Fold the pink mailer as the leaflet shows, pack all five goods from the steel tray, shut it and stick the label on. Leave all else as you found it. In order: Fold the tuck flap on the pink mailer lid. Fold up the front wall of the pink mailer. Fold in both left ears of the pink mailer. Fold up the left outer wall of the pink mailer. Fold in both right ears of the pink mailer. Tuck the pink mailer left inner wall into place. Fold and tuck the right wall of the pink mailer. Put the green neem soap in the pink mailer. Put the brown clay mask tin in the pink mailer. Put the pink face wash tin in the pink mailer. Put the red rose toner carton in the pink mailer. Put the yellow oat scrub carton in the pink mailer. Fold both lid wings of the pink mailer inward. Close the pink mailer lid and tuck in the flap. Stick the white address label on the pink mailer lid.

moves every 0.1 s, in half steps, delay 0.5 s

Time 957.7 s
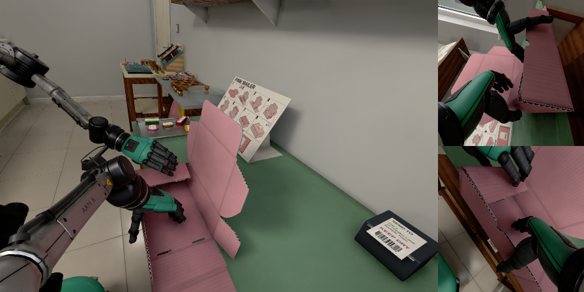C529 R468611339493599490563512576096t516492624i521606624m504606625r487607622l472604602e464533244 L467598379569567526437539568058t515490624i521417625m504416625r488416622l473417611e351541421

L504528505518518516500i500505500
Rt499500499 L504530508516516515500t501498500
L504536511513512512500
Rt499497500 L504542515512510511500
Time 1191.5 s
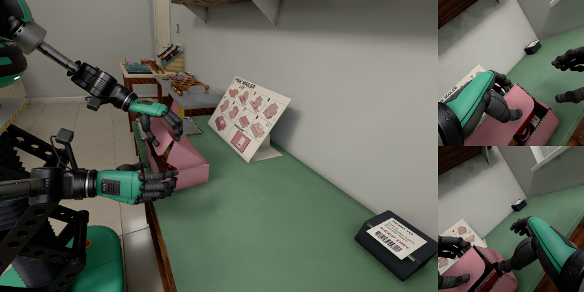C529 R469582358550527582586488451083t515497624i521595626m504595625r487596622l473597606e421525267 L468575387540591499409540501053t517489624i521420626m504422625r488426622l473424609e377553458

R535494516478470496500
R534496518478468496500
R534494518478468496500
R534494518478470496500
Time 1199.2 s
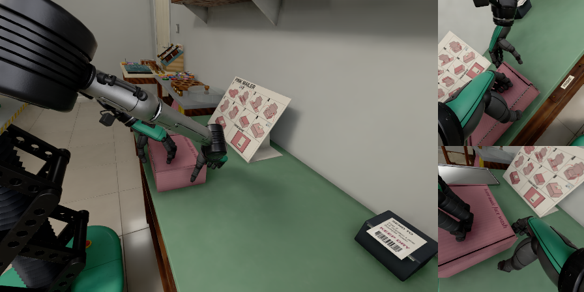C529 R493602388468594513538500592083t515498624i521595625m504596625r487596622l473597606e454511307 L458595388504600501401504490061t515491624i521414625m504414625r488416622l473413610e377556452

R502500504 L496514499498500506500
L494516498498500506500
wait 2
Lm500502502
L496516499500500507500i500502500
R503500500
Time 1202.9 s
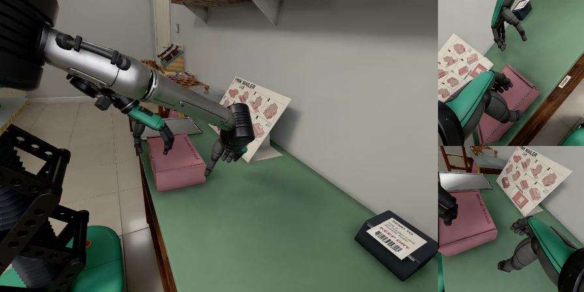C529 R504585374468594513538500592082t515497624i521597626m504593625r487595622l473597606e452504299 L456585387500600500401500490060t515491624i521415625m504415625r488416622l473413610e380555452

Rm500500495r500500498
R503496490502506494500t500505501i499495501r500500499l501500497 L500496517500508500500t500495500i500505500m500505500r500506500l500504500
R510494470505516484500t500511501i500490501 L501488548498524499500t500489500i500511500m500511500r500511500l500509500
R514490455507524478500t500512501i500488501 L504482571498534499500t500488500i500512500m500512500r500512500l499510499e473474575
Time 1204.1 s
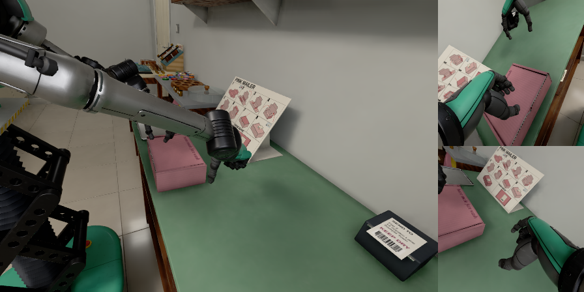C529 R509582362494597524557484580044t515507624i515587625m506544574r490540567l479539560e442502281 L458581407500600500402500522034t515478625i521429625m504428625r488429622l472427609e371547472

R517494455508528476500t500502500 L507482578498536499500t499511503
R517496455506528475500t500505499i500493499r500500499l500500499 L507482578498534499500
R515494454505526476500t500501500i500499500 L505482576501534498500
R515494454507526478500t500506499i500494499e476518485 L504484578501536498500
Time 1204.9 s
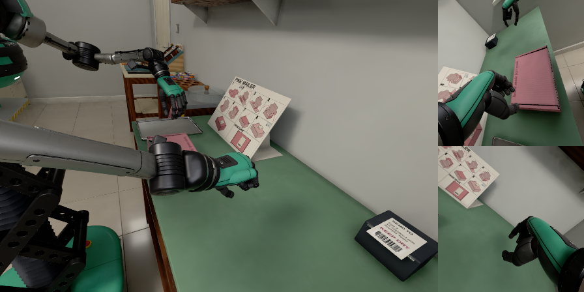C529 R519579342540587528572451550017t515524624i516568625m506544574r490540566l479539560e429504268 L460574441501600499427501569028t515475624i521431625m504432625r488430622l473428609e364535484

R517496458506526475500 L507484578500536500500
R517496458506526475500 L504486558501528498500
R520494457508526476500 L502492527
R518494456508528476500
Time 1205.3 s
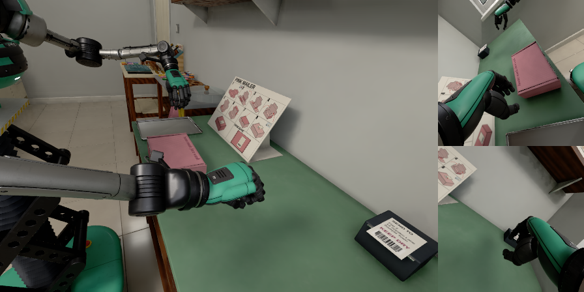C529 R523577332560577523570436532017t515525624i516569625m506544574r490540566l478539559e427507267 L461570458501600499449502586028t515475624i521431625m504432625r488430622l473428609e369531484

R518494456506528475500 L498500499502500501500
R512496467506522479500
R506500485
R502500497
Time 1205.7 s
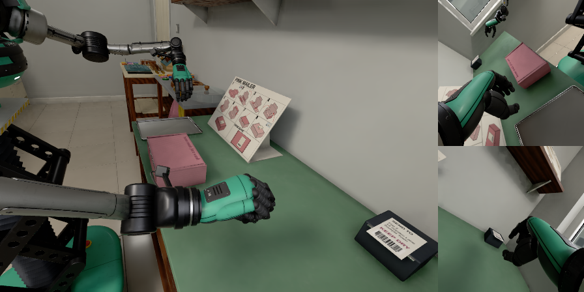C529 R527576323575565514563424517018t515524624i516569625m506544574r490540566l478539559e428509268 L462568471501600498468503595029t515475624i521431625m504432625r488430622l473428609e376526482

hold
hold
hold
hold
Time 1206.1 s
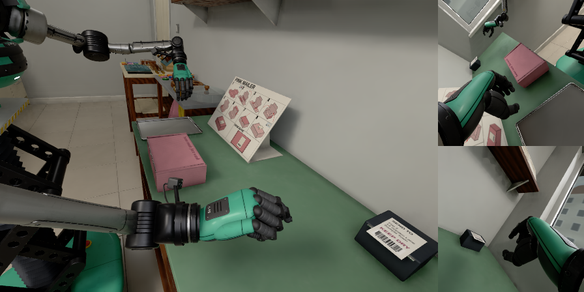C529 R531575314586550503550414502018t515524624i516569625m506544574r490540566l478539559e433512272 L462567472501600498469502595029t515475624i521431625m504432625r488430622l473428609e376526481

Re492508494
Re486518492
Re484518491
hold
R500500500e489514494
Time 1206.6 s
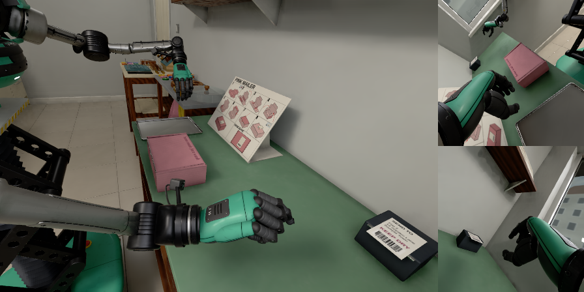C529 R532575313587550502550413501018t515524624i516569625m506544574r490540566l478539559e433512273 L462567472501600498469502595029t515475624i521431625m504432625r488430622l473428609e376526481

Re488516493
Re488514493
Re485518494
hold
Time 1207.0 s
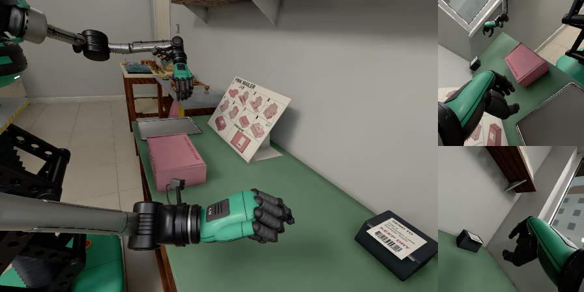C529 R532575313587550501550413501018t515524624i516569625m506544574r490540566l478539559e431515271 L462567472501600498469502595029t515475624i521431625m504432625r488430622l473428609e376526481

Re488514496
Re488518496
Re482522494
R500498503e485520496
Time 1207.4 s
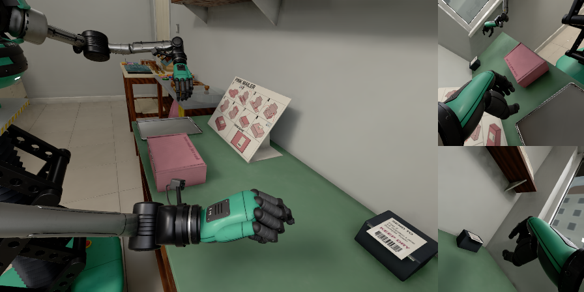C529 R532575313587550502550413501018t515524624i516569625m506544574r490540566l478539559e428519270 L462567472501600498469502595029t515475624i521431625m504432625r488430622l473428609e376526482

Re484522498
Re481526498
Re477530498
Re476532499
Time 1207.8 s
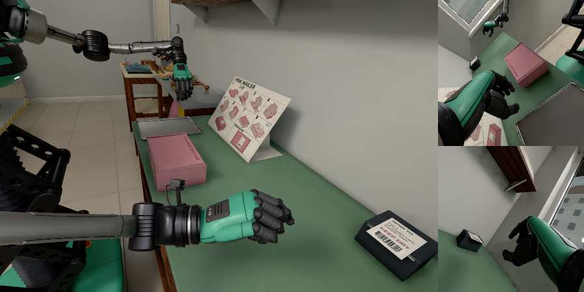C529 R532575313587550502550413501018t515524624i516569625m506544574r490540566l478539559e425523269 L462567472500600498469502595029t515475624i521431625m504432625r488430622l473428609e376526481

R499500502e472538501
Re469544504
Re464550508
Re462556514
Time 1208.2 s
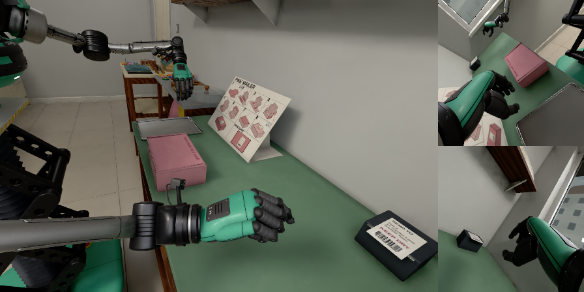C529 R532575313587550501550413501018t515524624i516569625m506544574r490540566l478539559e422526268 L462567472501600498469502595029t515475624i521431625m504432625r488430622l473428609e376526481

Re459560521
Re458562529
R500500500e459562537
R500502500e463560542
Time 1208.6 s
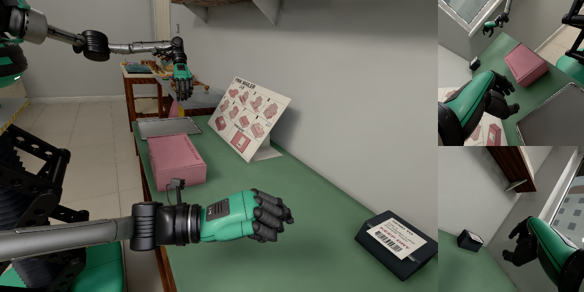C529 R532575313587550501550413501018t515524624i516569625m506544574r490540566l478539559e416534268 L462567472500600498469502595029t515475624i521431625m504432625r488430622l473428609e376526481

R498500499500500500500e476538529
hold
L500500500
hold
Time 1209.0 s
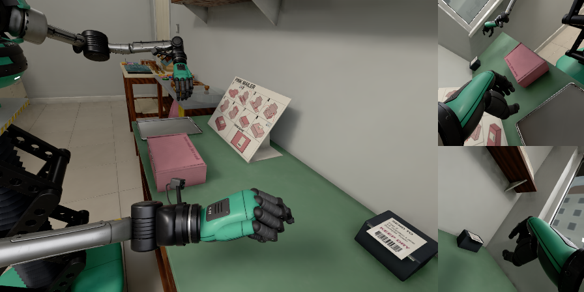C529 R532575313587550501550413501018t515524624i516569625m506544574r490540566l478539559e407547273 L462567472501600498469502595029t515475624i521431625m504432625r488430622l473428609e376526482

hold
hold
R501502498499500502500
R502506494499502504500e498508506
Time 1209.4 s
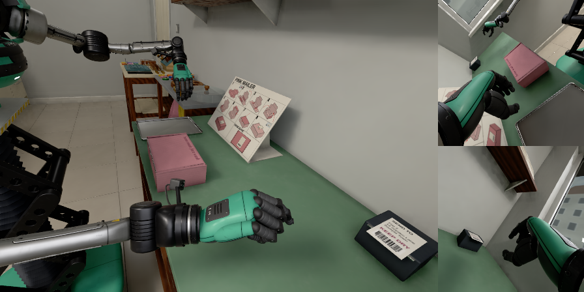C529 R532575313587550501550413501018t515524624i516569625m506544574r490540566l478539559e402555279 L462567472501600498469502595029t515475624i521431625m504432625r488430622l473428609e376526481

R503510490498504509500e495514514
R504516488499506512500e493518520
R505518486499504514500e492522524
R502520487498502516500e488526529
R500518490499498514500e486526532
R498512493500496510500e485526536
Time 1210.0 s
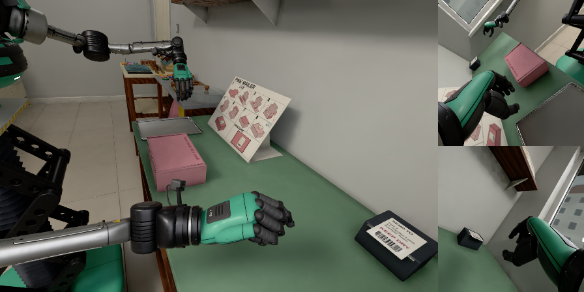C529 R532576312585553500553415501018t515524624i516569625m506544574r490540566l478539559e402557280 L462567472501600498469502595029t515475624i521431625m504432625r488430622l473428609e377526481

R496506495502494504500e485528539
R495500494501494498500e484528541
R494494491502494494500e484526541
R494486488501496488500e487522540
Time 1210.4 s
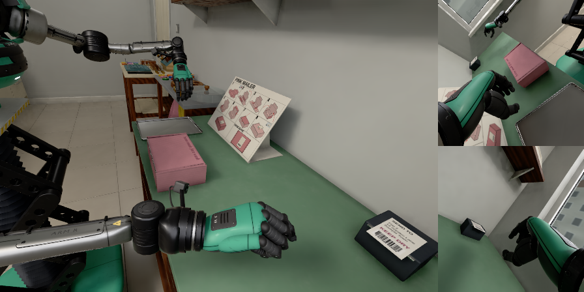C529 R533581309579562498562421501018t515524624i516569625m506544574r490540566l478539559e399562286 L462567472501600498469502595029t515475624i521431625m504432625r488430622l473428609e376526481

R492484484501500486500
R492484481501504486500
R492486481500504487500
R494490485498504489500e493508522
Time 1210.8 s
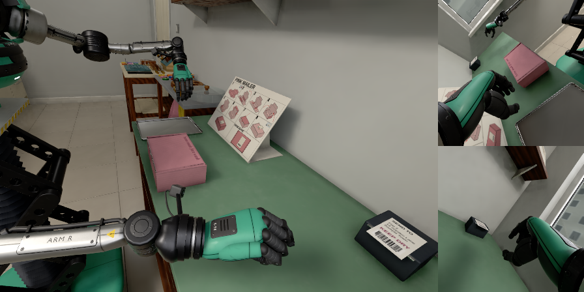C529 R532581308579562503562421502018t515524624i516569625m506544574r490540566l478539559e396568294 L462567472501600498469502595029t515475624i521431625m504432625r488430622l473428609e377526481

R496492489500504493500
hold
hold
R500500500
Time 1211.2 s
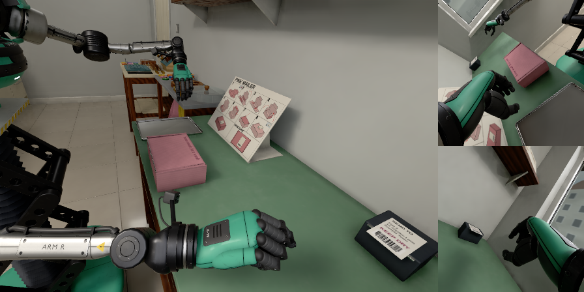C529 R531577305584554502554416501018t515524624i516569625m506544574r490540566l478539559e394571300 L462567472501600498469502595029t515475624i521431625m504432625r488430622l473428609e377526481

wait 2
B499495504
B498488511
B498480518
B497473524
B496466530
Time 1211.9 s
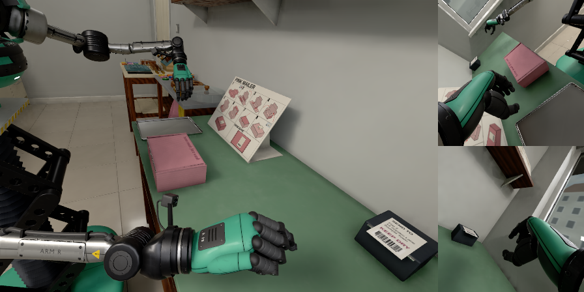C529 R530576302586550500550414500018t515524624i516569625m506544574r490540566l478539559e393572303 L462567472501600498469502595029t515475624i521431625m504432625r488430622l473428609e377526481

B495460535
B495455539
B495451542
B494449545
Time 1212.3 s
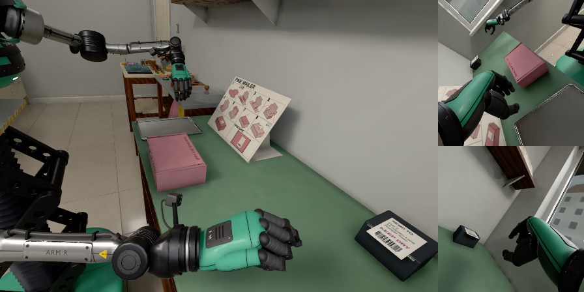C529 R533576304586550503550414502018t515524624i516569625m506544574r490540566l478539559e397572300 L460568471501600498466502594029t515475624i521431625m504432625r488430622l473428609e375526477

B494448546
B495449545
B495450544
B495453541
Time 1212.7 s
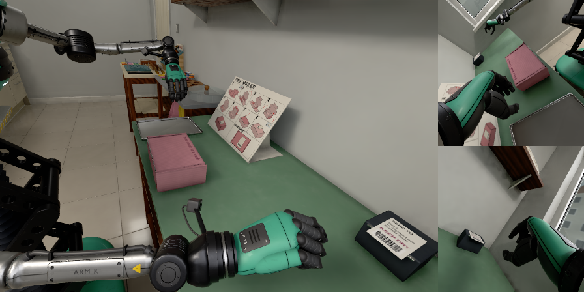C529 R548576307585550513550414508018t515524624i516569625m506544574r490540566l478539559e415572286 L455567464501600498455502590029t515475624i521431625m504432625r488430622l473428609e369526458

B495457538
B495462533
B496468528
B497476521
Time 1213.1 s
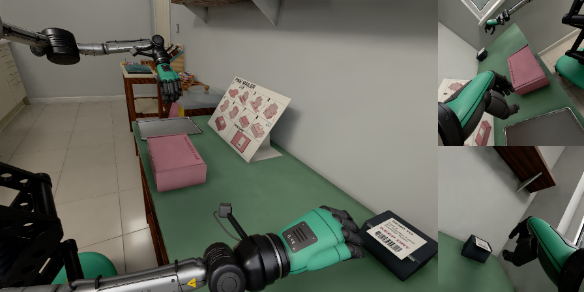C529 R562576312583550524549414513018t515524624i516569625m506544574r490540566l478539559e429572276 L451567457501600499445502583029t515475624i521431625m504432625r488430622l473428609e366526444

B498484514
B499492508
hold
hold
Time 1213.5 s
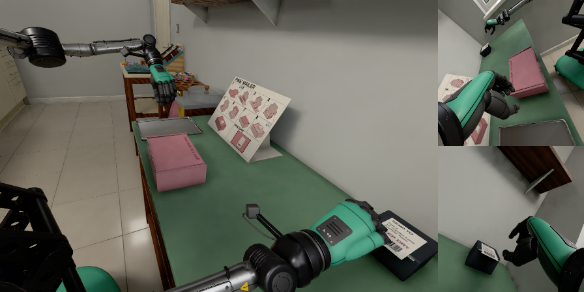C529 R576576319579551534547414519018t515524624i516569625m506544574r490540566l478539559e450572267 L447567449501600499435502576029t515475624i521431625m504432625r488430622l473428609e364526424

hold
hold
hold
R500506500 L500506500e505518496
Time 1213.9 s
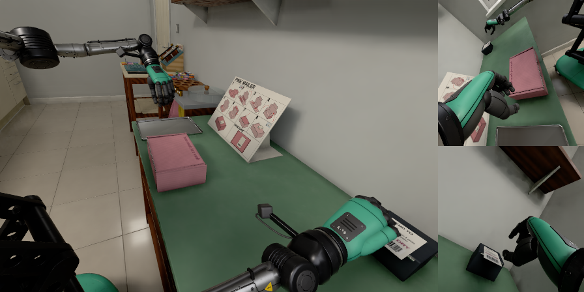C529 R579576322578551537546414521018t515524624i516569625m506544574r490540566l478539559e454572265 L446567447501600499432501573029t515475624i521431625m504432625r488430622l473428609e364526420

R499522502e501520498 L499524502e513550490
R500538500e501534496 L499540502e517574488
R500544500e501542496 L500544500e516578489
R502536501e501542496 L502536501e515570494
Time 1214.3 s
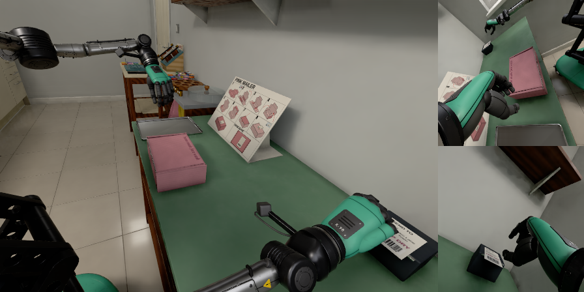C529 R579576322578550537546414521018t515524624i516569625m506544574r490540566l478539559e454572265 L446567447501600499432502573029t515475624i521431625m504432625r488430622l473428609e364526420

R500520500e502530497 L500520500e514552495
R500502500 L498502499e510526493
Le506506495
R498496499
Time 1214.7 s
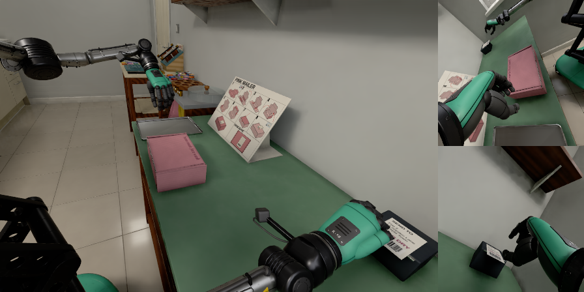C529 R579582322578551537546414521018t515524624i516569625m506544574r490540566l478539559e454578265 L446574447501600498432502573029t515475624i521431625m504432625r488430622l473428609e367539418

hold
hold
R521520498
R545538497
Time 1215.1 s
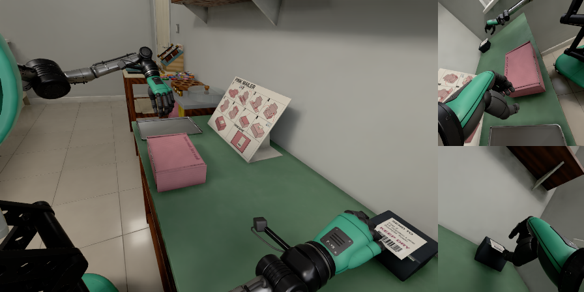C529 R579586323578550537546414521018t515524624i516569625m506544574r490540566l478539559e455582265 L446577448502600499432502573029t515475624i521431625m504432625r488430622l473428609e369547416

R554544495
R552540497
R548532503500498500500
R544520508
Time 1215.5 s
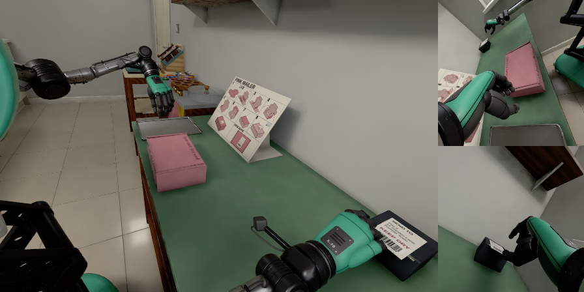C529 R579586322578550537546414521018t515524624i516570625m506544574r490540566l478539559e456581265 L446577447501600499432502573029t515475624i521431625m504432625r488430622l473428609e369547416

R539510512
R536504515
R534502515
R529500512
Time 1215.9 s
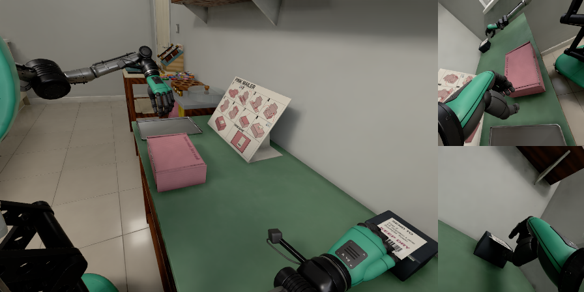C529 R590594322578550537546414521018t515524624i516569625m506544574r490540566l478539559e465579268 L446577447501600499432502573029t515475624i521431625m504432625r488430622l473428609e369547416

R517500508
hold
hold
hold
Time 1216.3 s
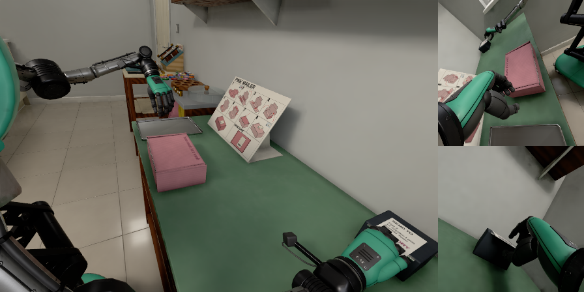C529 R599598325578550538545413522018t515524624i516569625m506544574r490540566l478539559e475576273 L446577447501600499432502573029t515475624i521431625m504432625r488430622l473428609e369547416

hold
hold
R499500502
hold
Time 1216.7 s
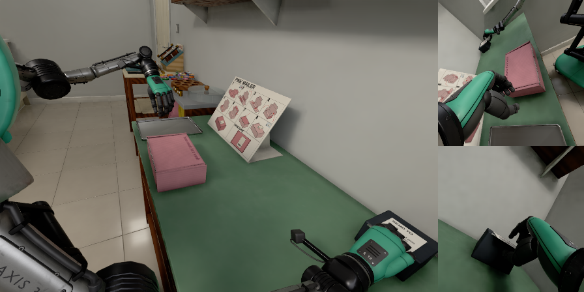C529 R603598327578550538545414522018t515524624i516569625m506544574r490540566l478539559e479573276 L446577447501600499432502573029t515475624i521431625m504432625r488430622l473428609e369547416

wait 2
Rt500504500i499497500
R500500500
hold
R500500500t500503500i500496500
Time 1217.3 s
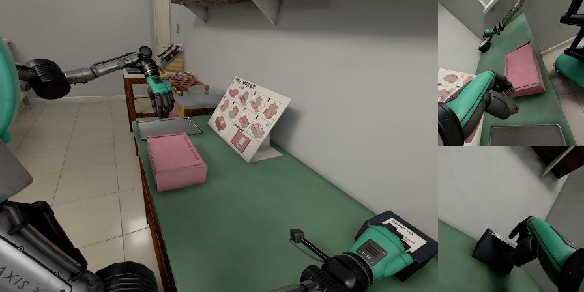C529 R603598327578550538545414522018t515524624i516569625m506544574r490540566l478539559e479573276 L446577447501600499432502573029t515475624i521431625m504432625r488430622l473428609e369547416

Rt500503500
Ri500496500
Rt499503500i500496500
Ri500496500
Rt500503500i501496500
Rt500503500i500496500
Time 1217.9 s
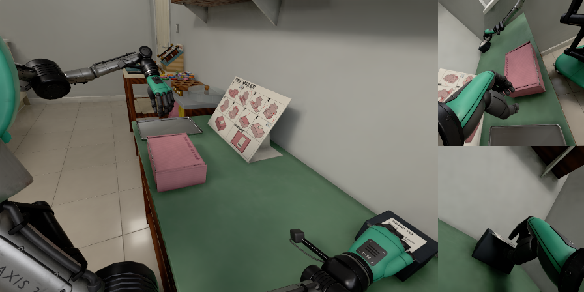C529 R603598327578550538545414522011t515529624i515566625m506544574r490540566l478539559e479573277 L446577447501600499432502573029t515475624i521431625m504432625r488430622l473428609e369547416

Rt500503500i500496500
Rt500503500i500496500
R500496500t500503500i500496500
R500482500t500503500i500496500
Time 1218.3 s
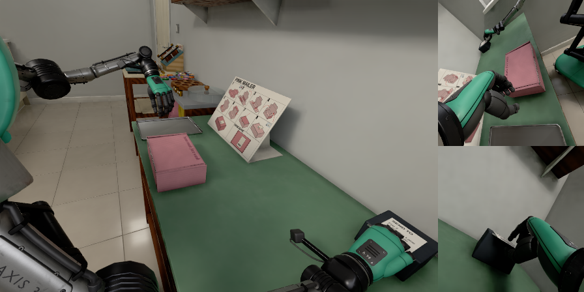C529 R603598327578550538545414522006t515532624i515561625m506544574r490540566l478539559e479573277 L446577447501600499432502573029t515475624i521431625m504432625r488430622l473428609e369547416

R500468500t500503500i501495500
R498458499t500503501i501495500
R495452496t500503501
R492444497t500504500
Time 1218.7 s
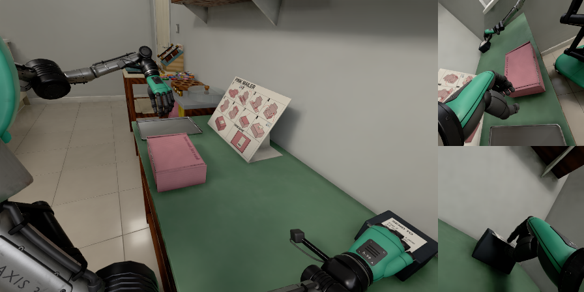C529 R603598327578550538545414522001t515535624i516557625m506544574r490540566l478539559e479573277 L446577447501600499432502573029t515475624i521431625m504432625r488430622l473428609e369547416

R491438496t500506498i500495498
R491438496t501511495i502488495m500500497r500501498l501500498
R492446497t502517493i503482492r500500497
R496470499m500500497l501501497
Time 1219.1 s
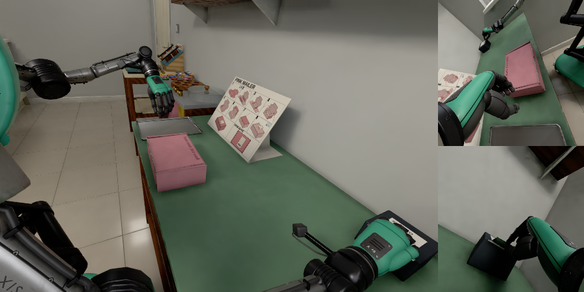C529 R603592327578550538545414522000t515538624i517553626m506544574r490540566l478539559e478574274 L446577447501600499432502573029t515475624i521431625m504432625r488430622l473428609e369547416

R498490499m500500497r500500497
Rm500500497r500500497l501500498
Rm500500497l500500498
Rm500500497r500500497l500500498
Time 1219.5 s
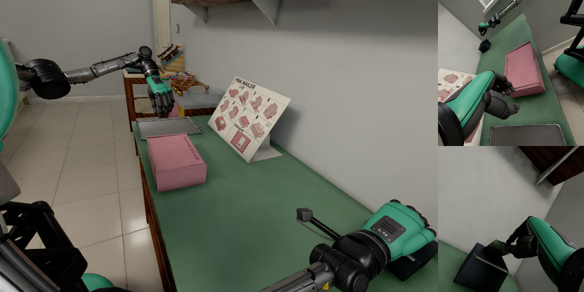C529 R601579326578550538546414522000t515539625i517551625m506544573r490540565l478539559e476573269 L446577447501600499432502573029t515475624i521431625m504432625r488430622l473428609e369547416

Rm500500497l500500498
R500498500
Rm500500497r500501498l500501498
hold
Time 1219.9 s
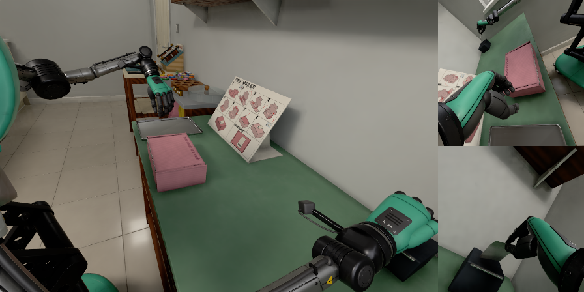C529 R600576326578550538546414522000t515540624i518550625m506544569r490540561l479540556e476573267 L446577447501600499432502573029t515475624i521431625m504432625r488430622l473428609e369547416

hold
Rt503516494m500501499r500501499l500501499
hold
hold
